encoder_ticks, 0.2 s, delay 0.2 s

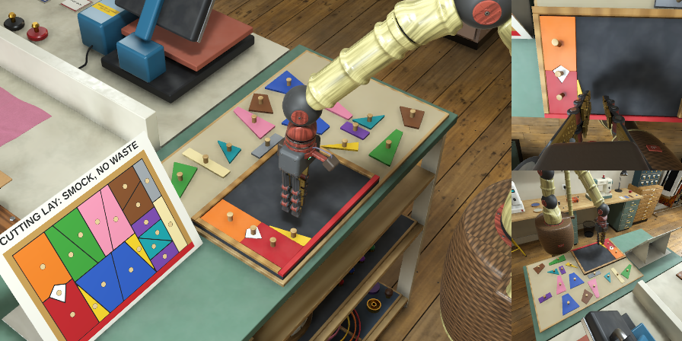R joints -33 8 34 95 1 41 24, 470 296 92, 1 2 -100, 15 -99 -2, 25. Torso joints 243. Base. Camera -300 1231 1354, 50 -52 -69, -73 -69 -1
1668,2144,2438,3134,2060,2512,2321,25,243,0,0,2048

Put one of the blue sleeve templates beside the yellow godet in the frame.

1789,2170,2428,3104,2057,2531,2260,25,243,0,0,2048
